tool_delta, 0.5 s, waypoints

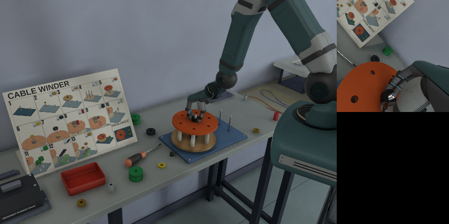R 131 662 1128, 1 100 2, -71 -1 70, 21, tips 16 28 124, 24 63 125, 6 65 125. Base. Camera 787, 2 49 87, 100 -3 0

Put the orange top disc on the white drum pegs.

R500500507500500500485t503522493i498489496m500490496
